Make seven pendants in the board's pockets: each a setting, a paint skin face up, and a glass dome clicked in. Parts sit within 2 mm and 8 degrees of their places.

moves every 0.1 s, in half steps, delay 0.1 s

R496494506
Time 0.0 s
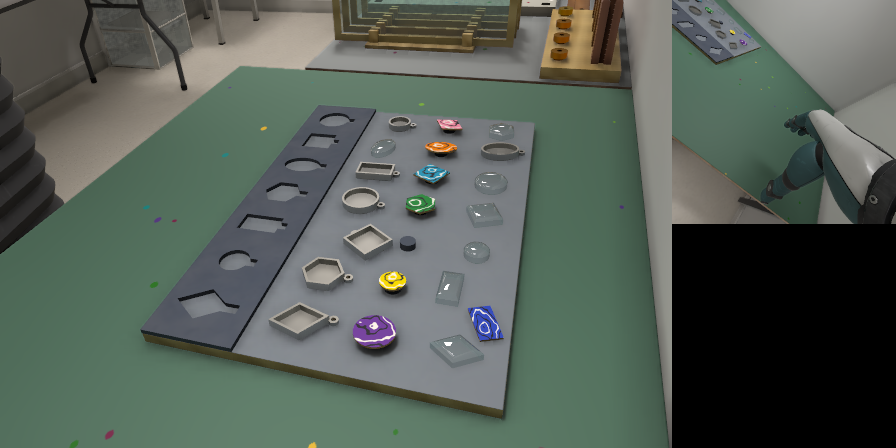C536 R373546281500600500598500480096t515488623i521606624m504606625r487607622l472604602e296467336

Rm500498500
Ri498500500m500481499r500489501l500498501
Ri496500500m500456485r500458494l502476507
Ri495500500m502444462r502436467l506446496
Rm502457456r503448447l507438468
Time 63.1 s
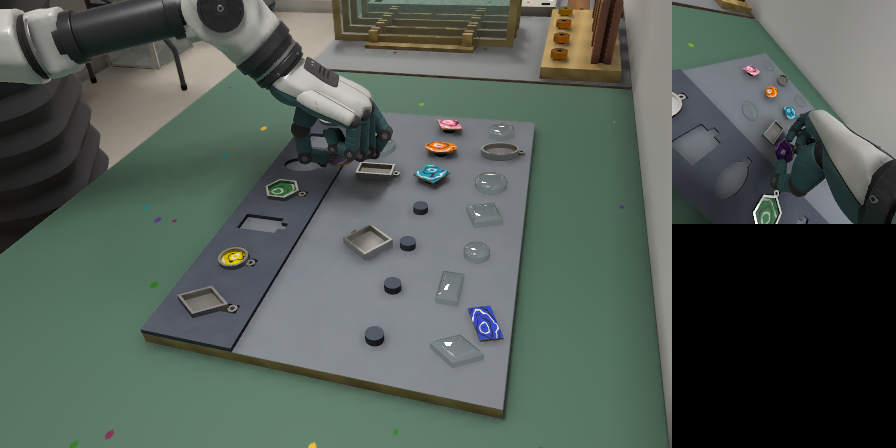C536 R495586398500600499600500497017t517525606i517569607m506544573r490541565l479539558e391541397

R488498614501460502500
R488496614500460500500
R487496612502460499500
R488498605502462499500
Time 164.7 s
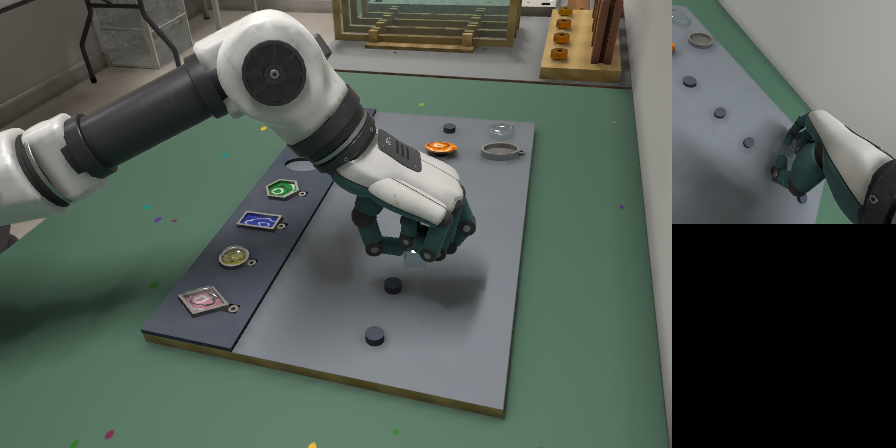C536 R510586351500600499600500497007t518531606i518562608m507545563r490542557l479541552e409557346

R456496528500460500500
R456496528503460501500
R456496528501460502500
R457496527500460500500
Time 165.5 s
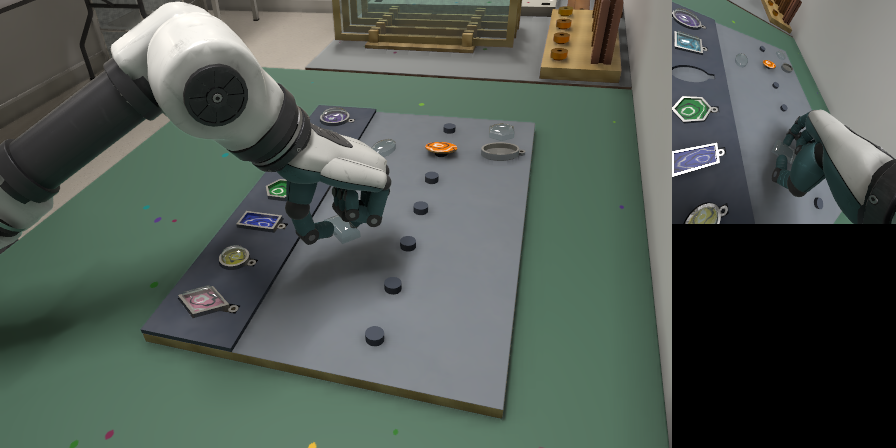C536 R493586362500600499585500553007t518531606i518562608m507545563r490542557l478541552e399563337

R455498526500462500500
R457496525502460499500
R456496528501460502500
R456496528501460502500
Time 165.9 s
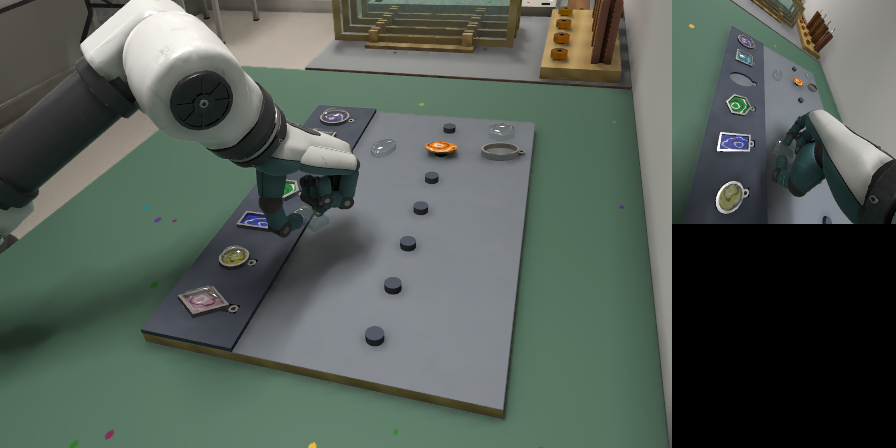C536 R485586367501600500570500572007t518531606i518562608m507545563r490542557l478541552e397564335

R456496528501460502500
R457498527500460500500
R457498527500462500500
R463498524500468500500
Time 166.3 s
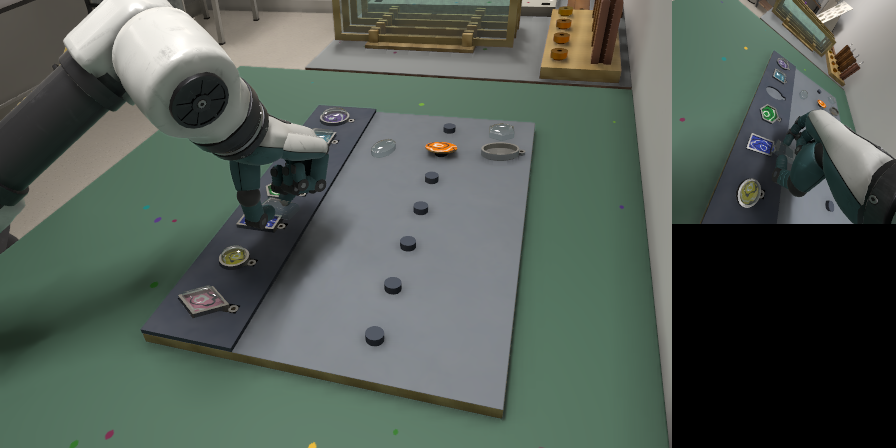C536 R477586372501600500547500588007t518531606i518562608m507545563r490542557l478541552e395565334

R469500519501474502500
R479502512501482502500
R486504509500488500500
R494504505500494500500
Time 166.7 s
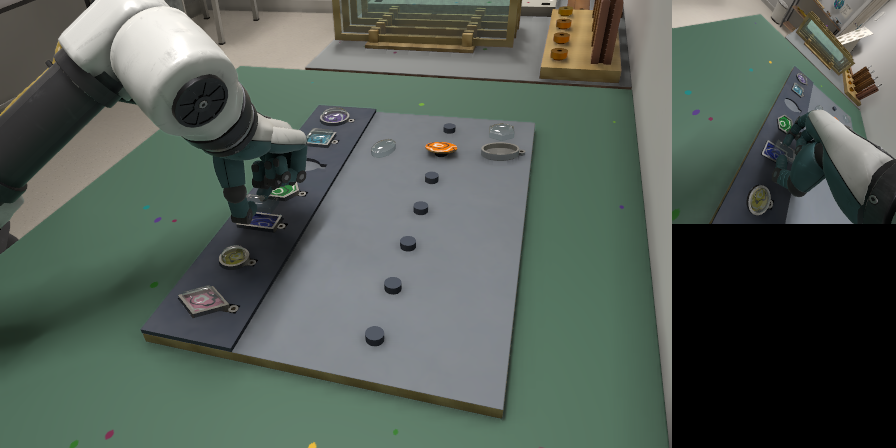C536 R472587376500600500532500595007t518531606i518562608m507545563r490542557l478541552e395566335

hold
R498498501
hold
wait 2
R498504501
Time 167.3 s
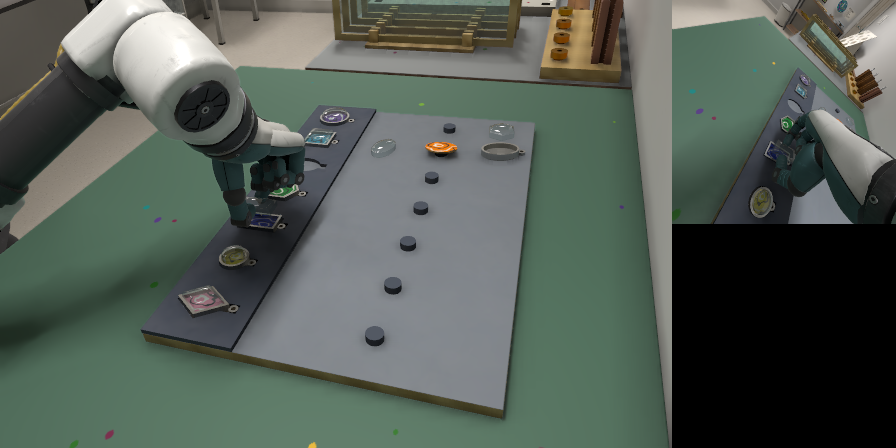C536 R472588376500600500531500595007t518531606i518562608m507545563r490542557l478541552e394566335

R497512499
R496514500
R496510502
hold
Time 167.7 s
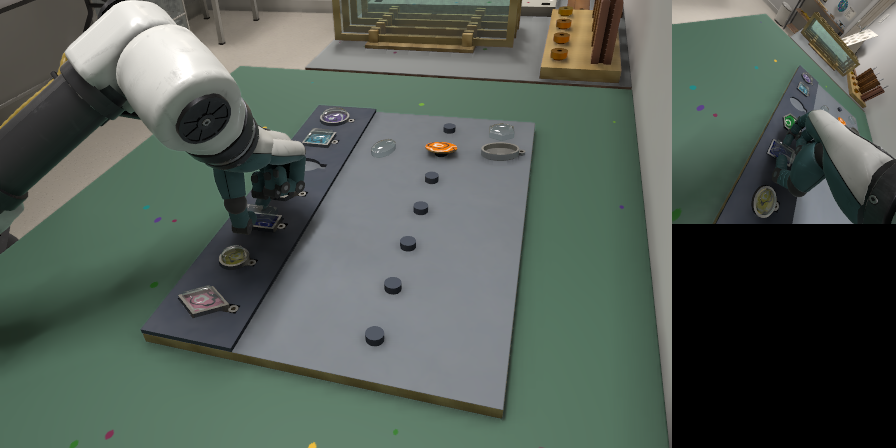C536 R471591376500600500531500595007t518531606i518562608m507545563r490542557l478541552e393567335

R498502501t500502499i501496498r500501500
R498498501t500501499i500498499r500501500
Rt500499500i500501500r500499500
Rt500496500i500503500r500499500
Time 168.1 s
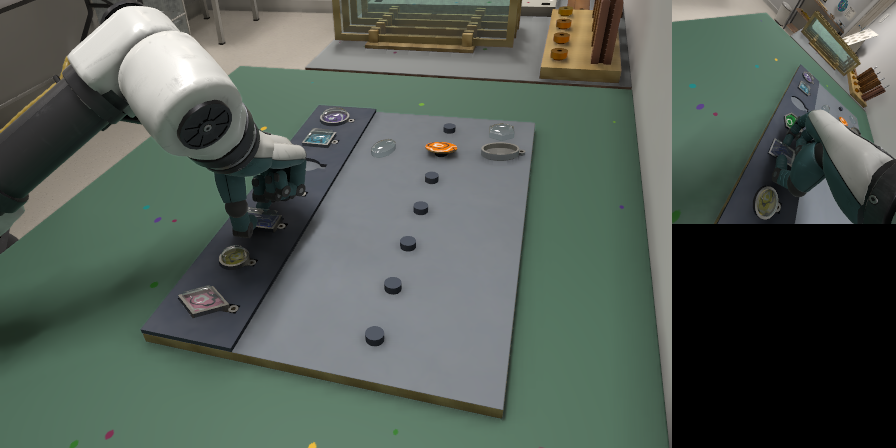C536 R471591376500600500531500595008t518531606i518562608m507545563r490542557l478541552e393567336

Ri500504500
hold
Rm500499504r500500502l500499502
Rm500499507r500500504l500499503
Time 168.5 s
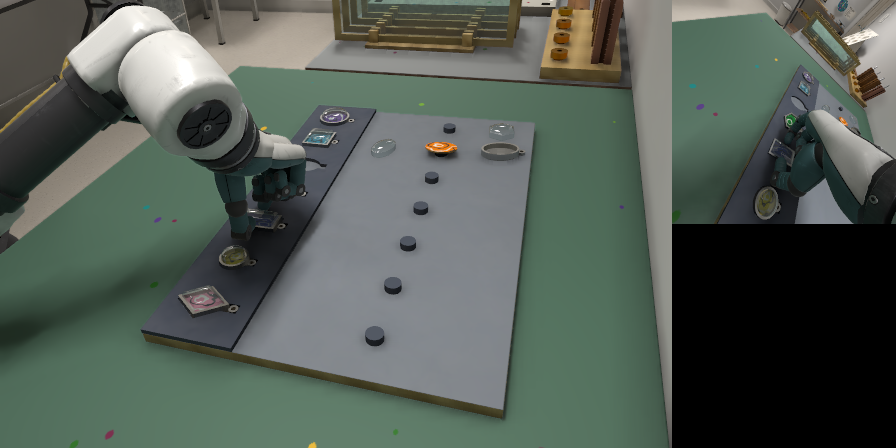C536 R471591376500600500531500595013t518527606i518566608m507545563r490541557l478541552e393567336

R498494501t499501500m500498507r500499503
R498488501m500500506r500499506l501499505
R499482503m500500504
R500480509m500501503r500500504l501499504
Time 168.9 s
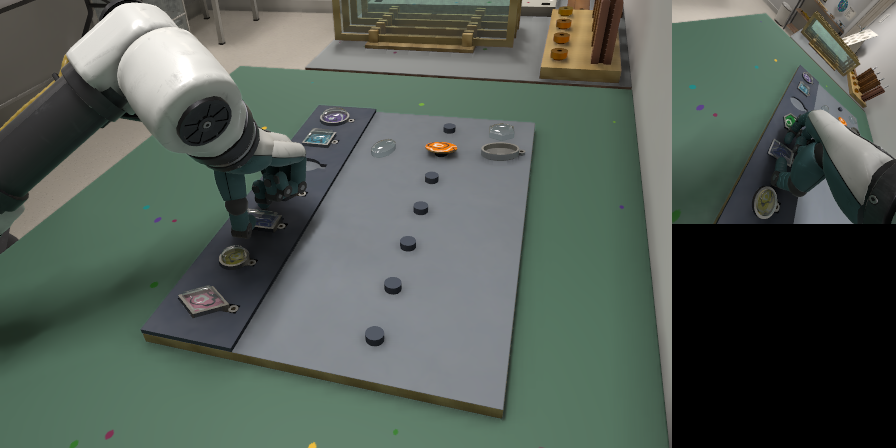C536 R472590376500600500531500595012t517528606i518566608m507543572r490540564l479539557e394566336

R503484516r500500502l500500502
R506490522
R507498523r500500501l500500501
R503504516
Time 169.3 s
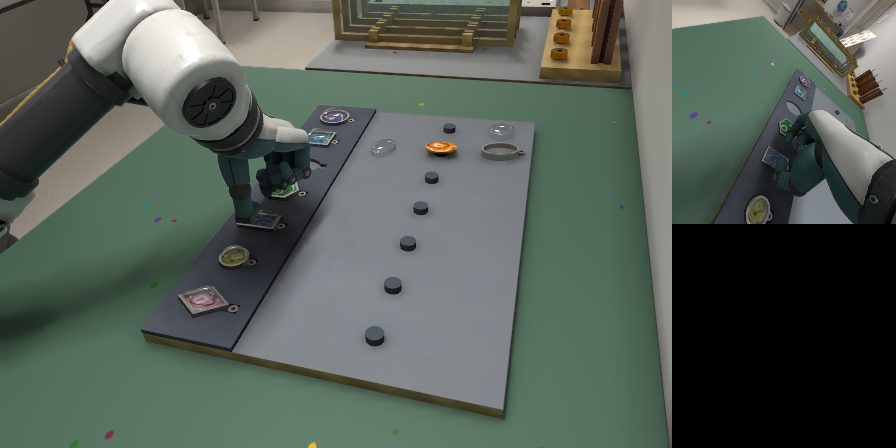C536 R473589379500600500531500595012t517528606i518566608m507544574r490540566l479539559e395566340

R500506509
R498512501m499500501
R497516499
R497522499t500499501
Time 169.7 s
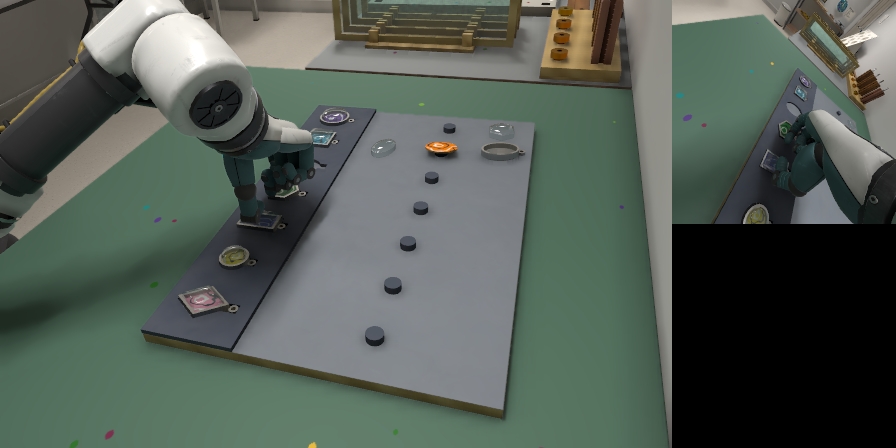C536 R473590380501600500531500595011t517529605i518566608m506544574r490540566l479539560e395566341

R496526502
R497526504
Rt501497503
Rt501497504
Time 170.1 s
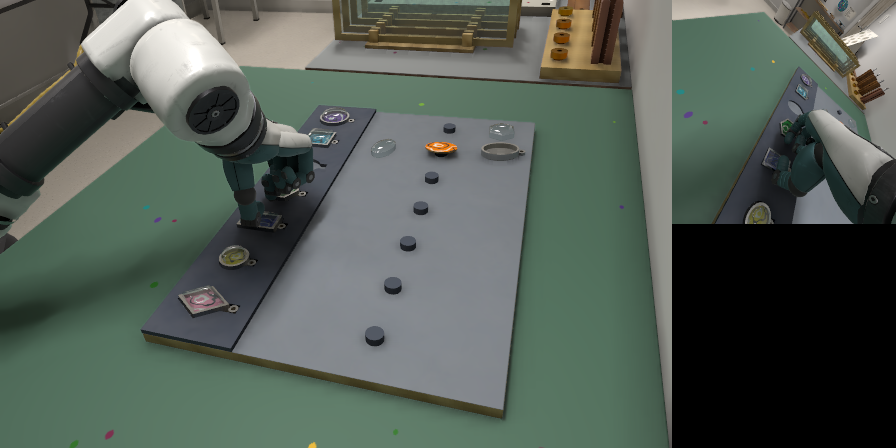C536 R473591380501600499531500595011t517529602i518566608m506544574r490540566l479539560e395567342

Rt501496505
R497522504t501496506
R497514504
R497500504t501495507
R498488501
R502482499t501495506
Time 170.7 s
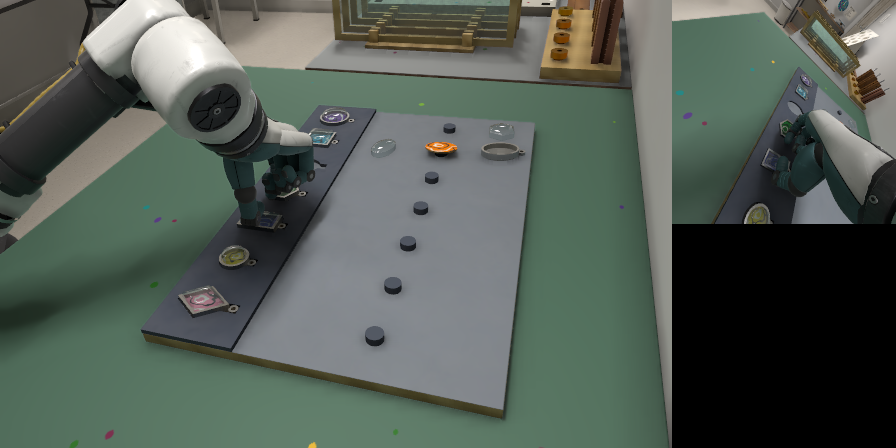C536 R473590381500600499531501595012t517528606i518566608m506544574r490540566l479539560e396566342

R513480494t500504501i500494500
R529478486502502499500t500507498
R551482476
R571488468t500504498i500497499
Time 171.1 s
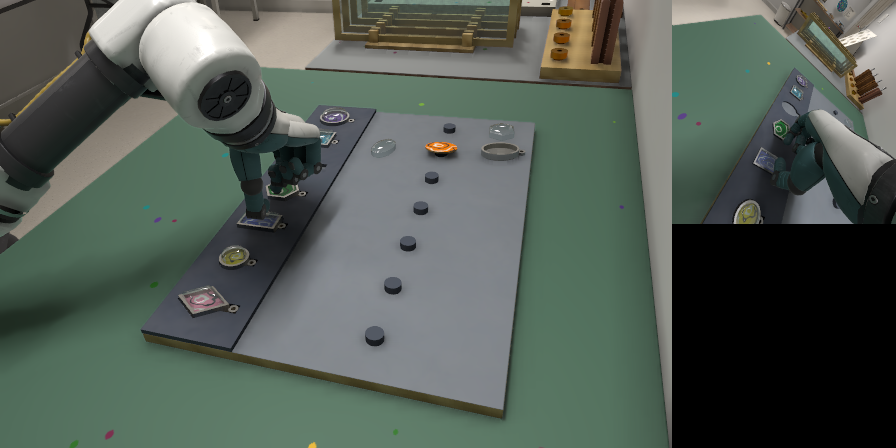C536 R476587379500600500531500595009t518529608i518563609m506544574r490540566l479539560e398565341

R587494463500502500500t500501499
R590496462t499497499
R581496466499502498500t500499499i501496499m500500499r500500499l500500499
R568494470499502498500t500502500i500499500m501500500r500500501l501500500
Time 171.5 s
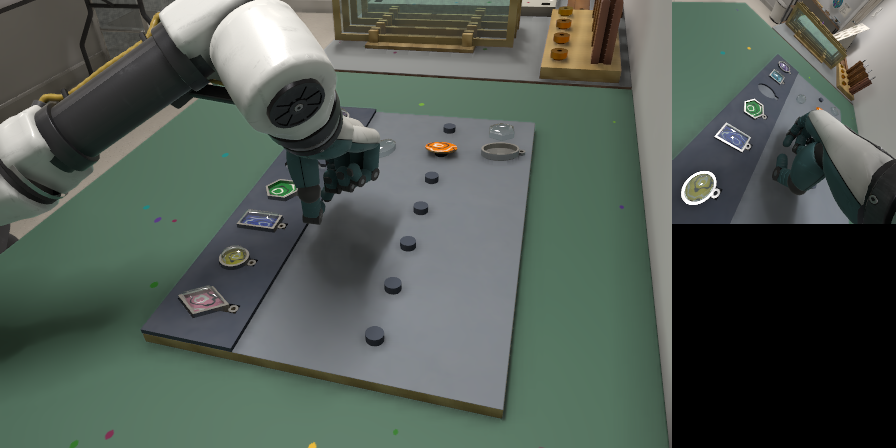C536 R495586371499600500532500595006t517531606i518560608m506544574r490540566l479539560e414552342

R548494479t500502499i500499499r500500499
R529496486499502498500t500504499i500497499m500500498r500500498l500500499
R513496494t500500499i500499500m499500500r499500500l500501500
R504496498t500502499i500497499m500500499r500500499l500500499
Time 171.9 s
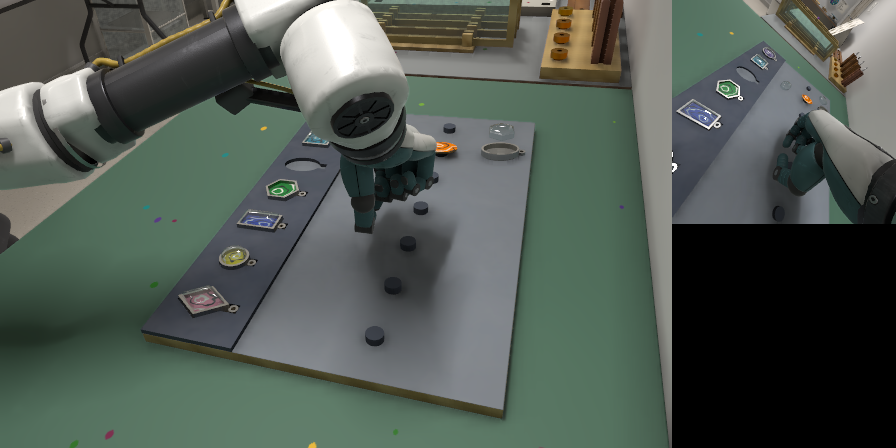C536 R503586367499600500533500594003t517533605i518559607m507543574r490540565l479539559e420545344

Rt500500501i500502501m500500502r500500501l500500501
hold
Rr500500501
hold
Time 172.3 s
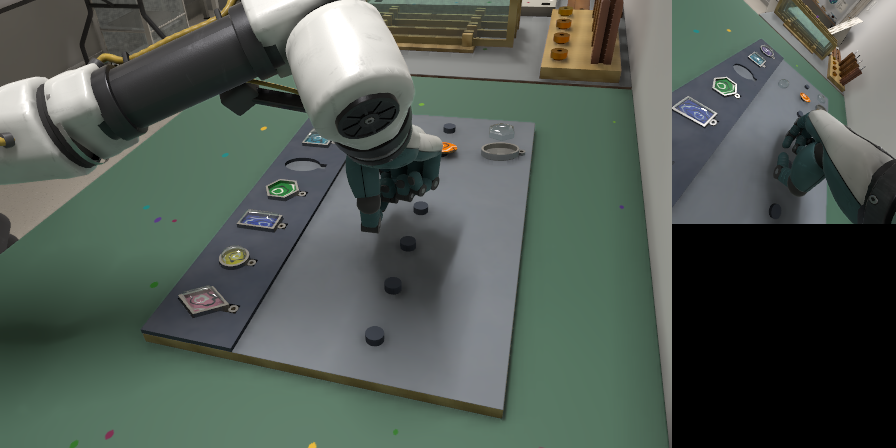C536 R504586366500600500534500594001t517535606i519558608m506543574r490540565l478539559e420544344

R496496502
R496494502e504506498
Re505516496
Re506524495
Re507528492
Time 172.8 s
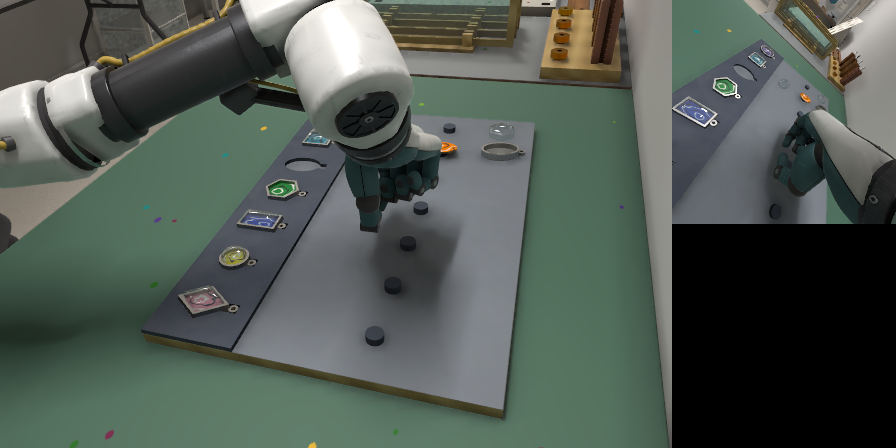C536 R504586366500600500533500594002t517534606i519559608m506543574r490540566l478539560e420548343

R498492501e507532492
Re509536491
Re512538492
Re514540491
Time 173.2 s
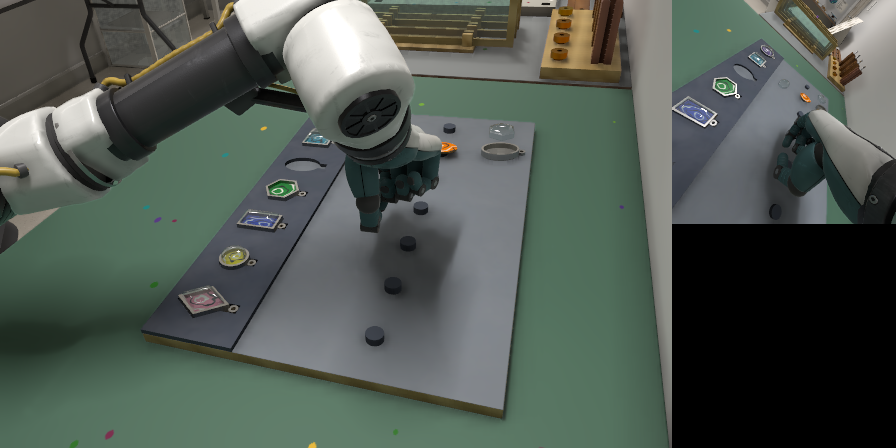C536 R504586366500600500533500594002t517534606i519559608m506543574r490540566l478539560e421553342

Re515542490
Re515542490
Re518540491
Re518538491
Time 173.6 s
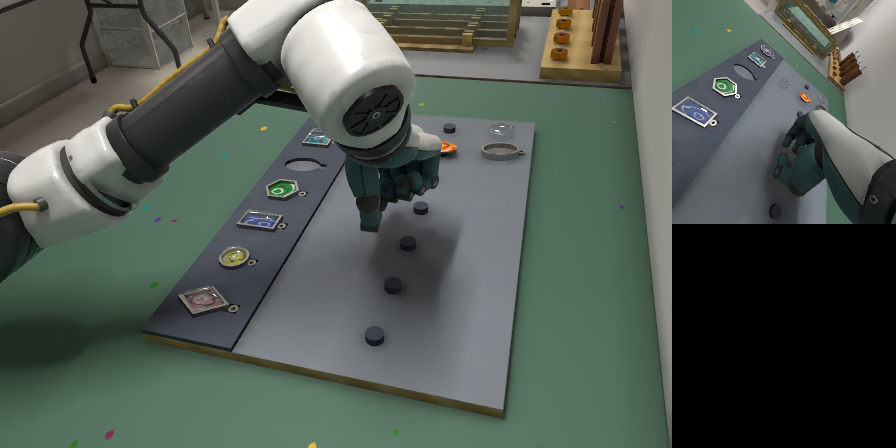C536 R504586366500600500533500594002t517534606i519559608m506543574r490540566l478539560e424564340

Re518536491
Re517534494
R498496501e517528494
Re514524496
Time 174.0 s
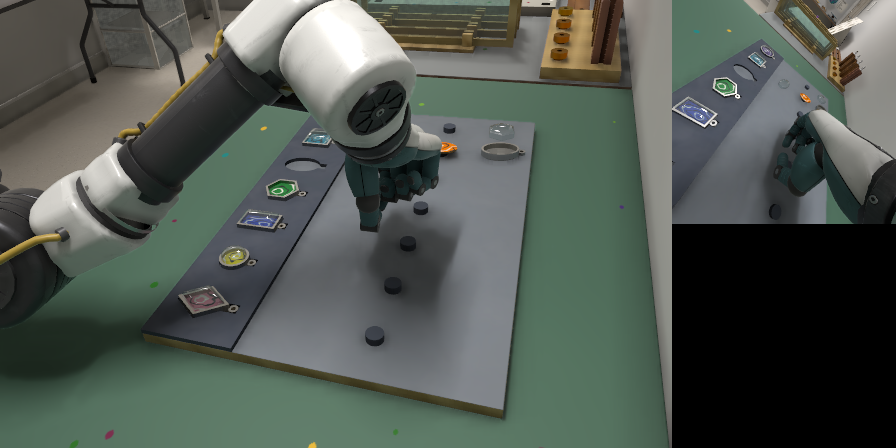C536 R504586366500600500534500594002t517534606i519559608m506543574r490540566l478539560e427570339

R496498502e512520497
Re510514498
hold
hold
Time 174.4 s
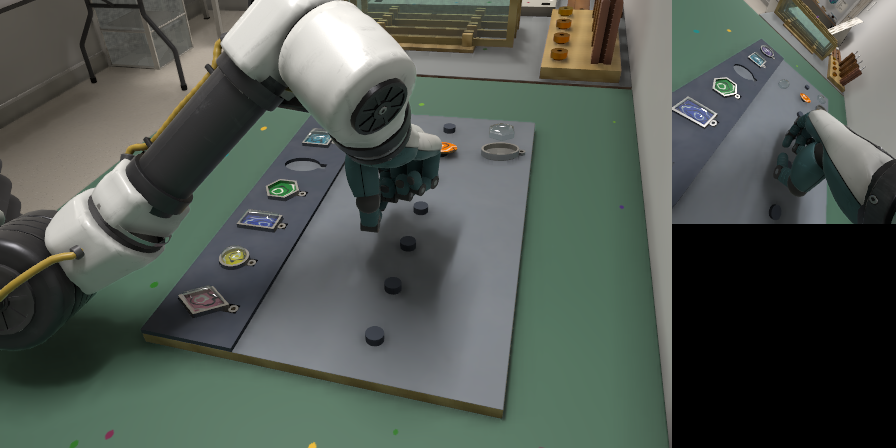C536 R504586366500600500533500594002t517534606i519559608m506543574r490540566l478539560e429575338

hold
hold
hold
hold
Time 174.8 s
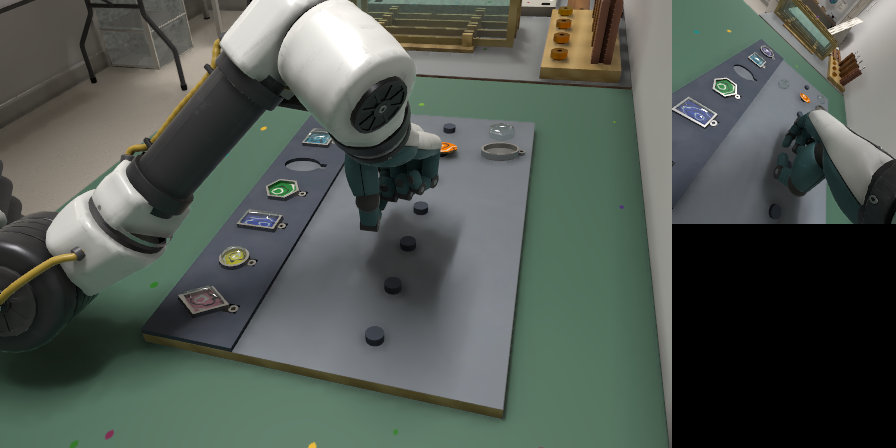C536 R504586366500600500533500594002t517534606i519559608m506543574r490540566l478539560e429574338

hold
B503503500
B510512500
B519523499
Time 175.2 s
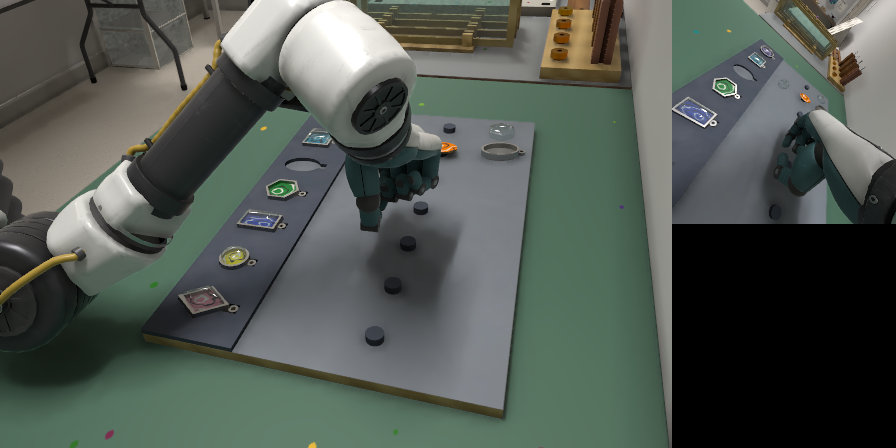C536 R504586367500600500534500594002t517534606i519559608m506543574r490540566l478539560e429574339

B528534499
B535542499
B539548499
B541550499
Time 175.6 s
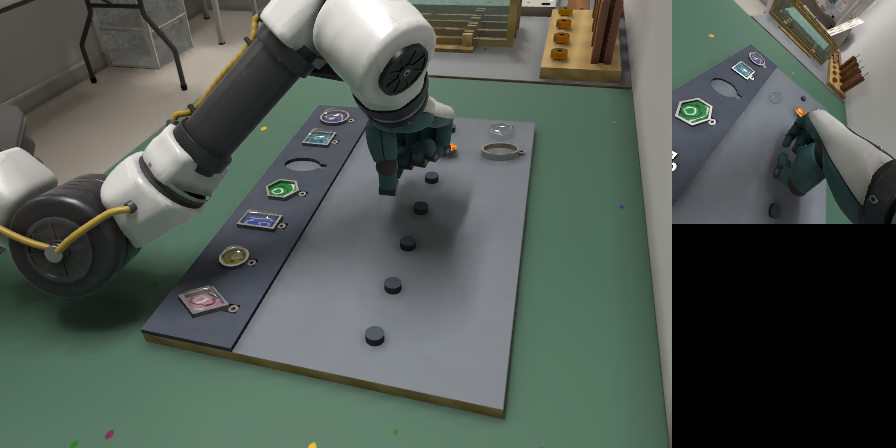C536 R512586388500600500534500594002t517534606i519559608m506543574r490540566l478539560e437574360

B539547499
B534541500
B527533500
B519523500
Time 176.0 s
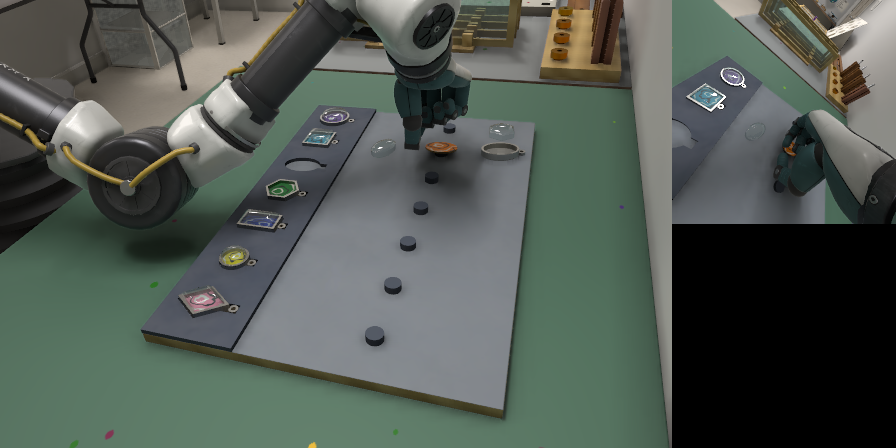C536 R520586409500600500534500594002t517534606i519559608m506543574r490540566l478539560e444574380

B509511499
hold
hold
hold
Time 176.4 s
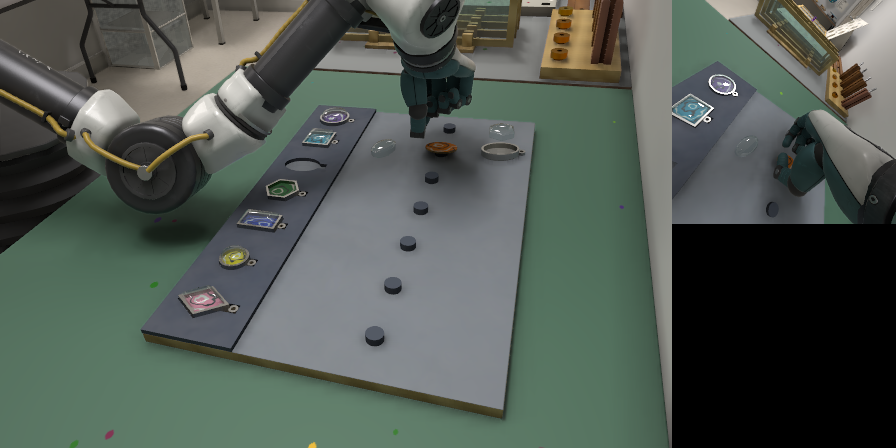C536 R520586411500600500534500594002t517534606i519559608m506543574r490540566l478539560e445574383

hold
hold
hold
R497496499
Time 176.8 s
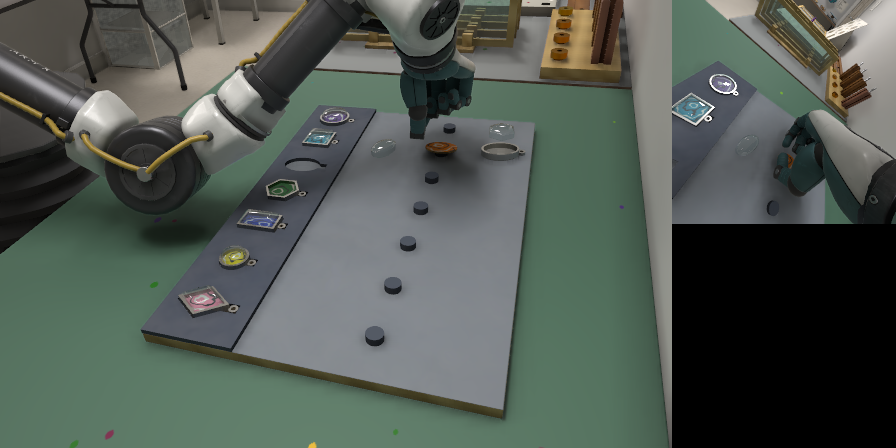C536 R521586412500600500534500594002t517534606i519559608m506543574r490540566l478539560e445574384

hold
hold
hold
R514496496
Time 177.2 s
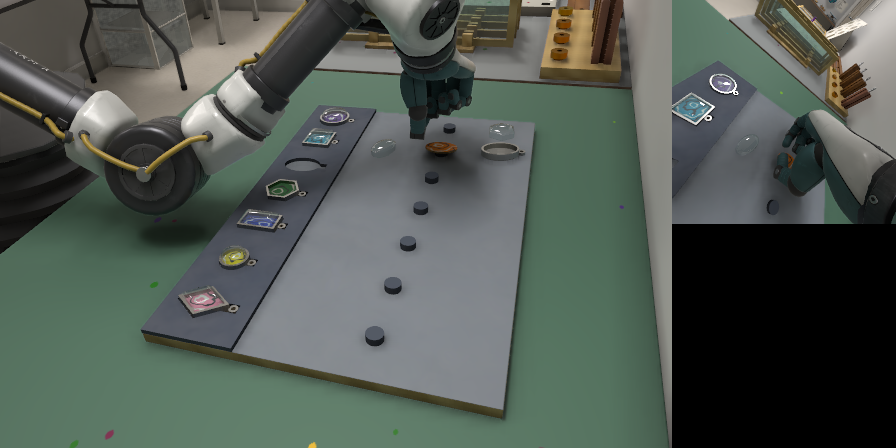C536 R521586412500600500534500594002t517534606i519559608m506543574r490540566l478539560e445574384

R533496486
R556496478500502500500
R569496472
R569496474
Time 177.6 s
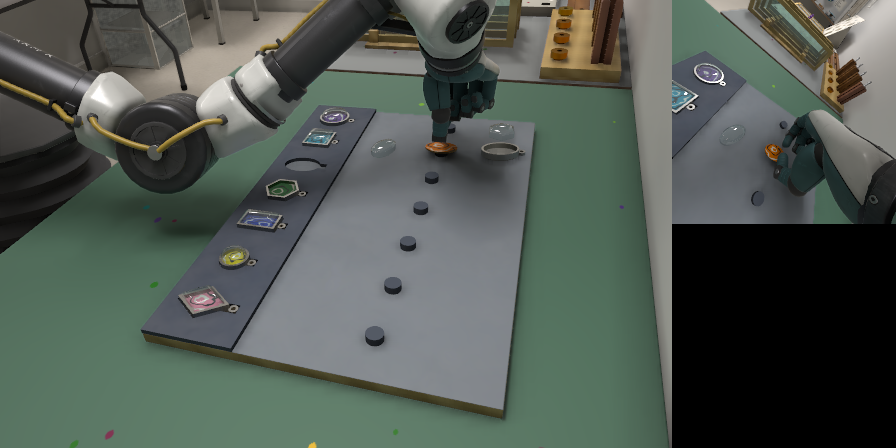C536 R529586408499600500535500594002t517534606i519559608m506543574r490540566l478539560e449569386

R561496475
R545496483
R530496488498502496500
R514498496
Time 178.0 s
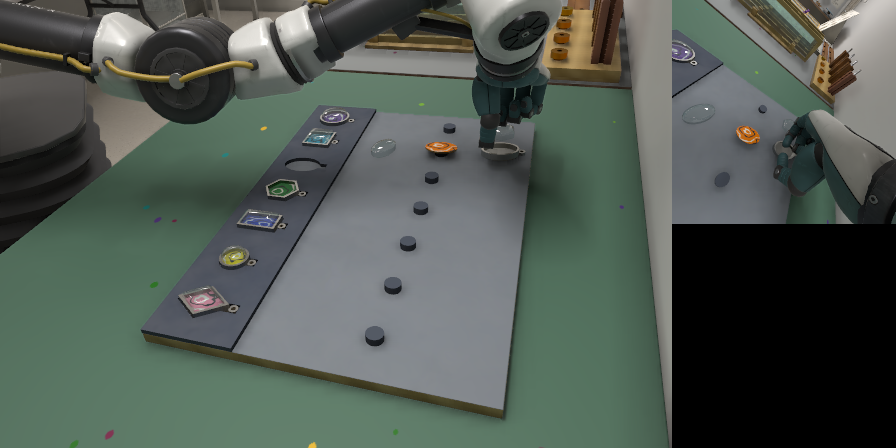C536 R541586403499600500535500594002t517534606i519559608m506543574r490540566l478539560e457552392

hold
R496498500
hold
R496496500500500500500
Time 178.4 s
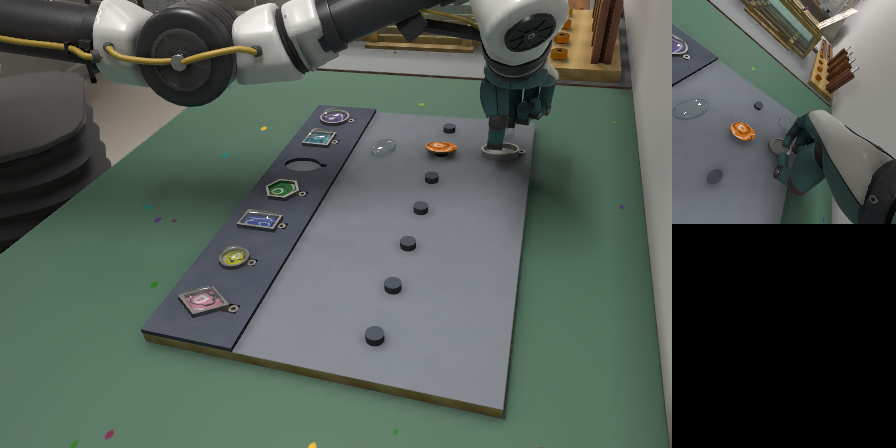C536 R542587403500600500536500593002t517534606i519559608m506543574r490540566l478539560e459547393

hold
hold
R491510504
R491520504
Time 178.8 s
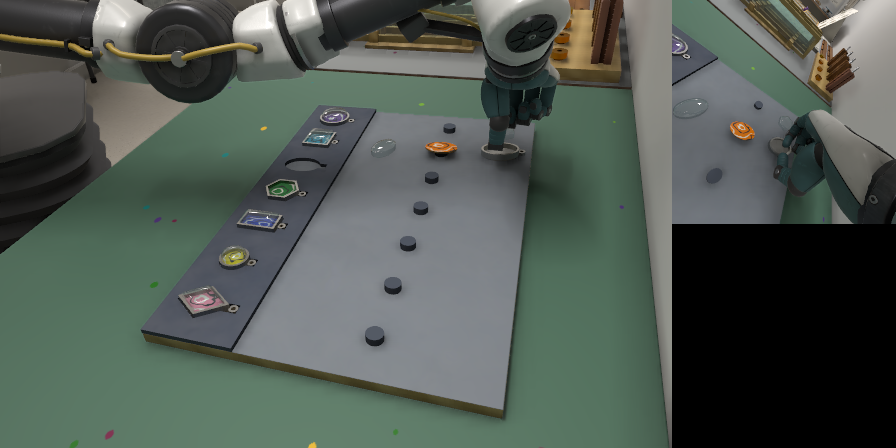C536 R542587403500600500535500594002t517534606i519559608m506543574r490540566l478539560e459546393

R491524504
R495516503t500505500i500495500
R495510503
R494504501i500495500
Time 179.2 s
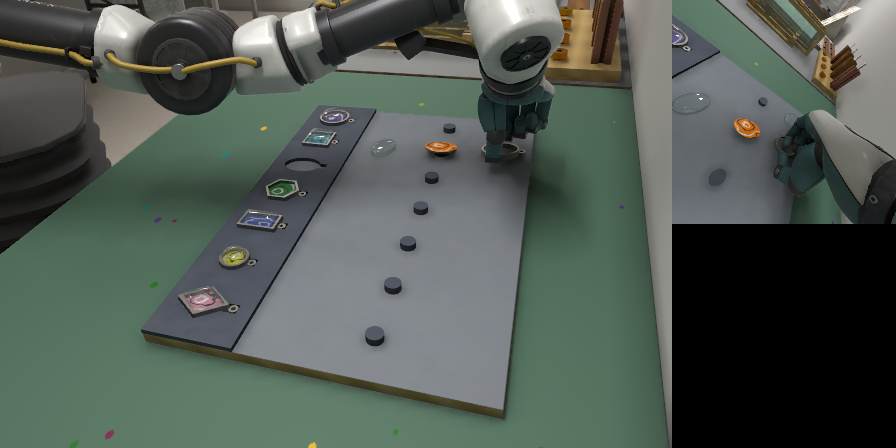C536 R542592403500600500535500594000t517536606i519557608m506543574r490540566l478539560e458550393

Ri501495499
Rt500501500
Rt500503500i500499500
Rt500499500i500499500
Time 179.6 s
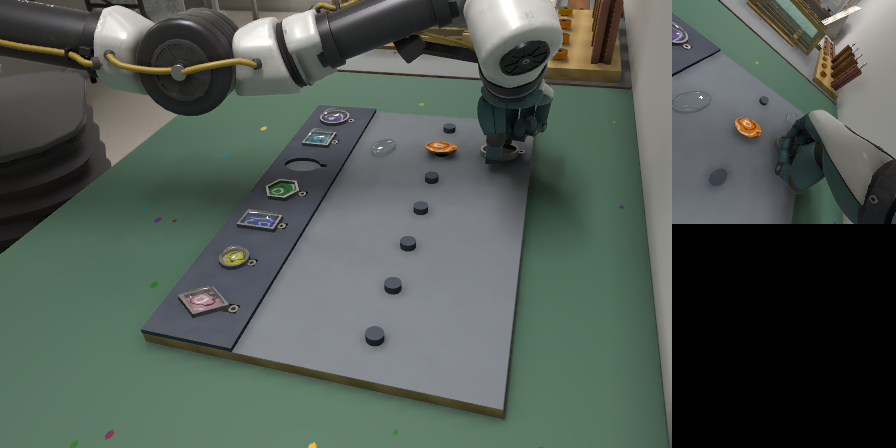C536 R542592403500600500535500594000t518539606i519553608m506543574r490540566l478539560e458550393

R491496500t500502498i500497498m500500498r500500499l501500499
R488496497i501496498m500500497r500500497l501500497
R482496495t501504498i501496498m500500497
R480496494t501503499i501497499
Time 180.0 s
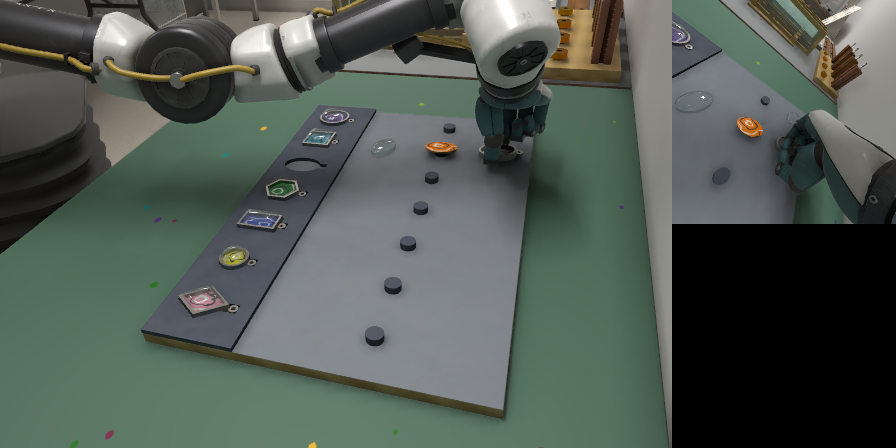C536 R540592403500600500536500593000t517539606i519552608m506543572r490540563l479539557e457553391

R480496496500498500500t500501500i500499500m500500501r500500501l500500501
R485496496t500499500i500501500m500500502r500500502
R490494498t500496500i499504500l500500502
R494492501t500499500i500501500
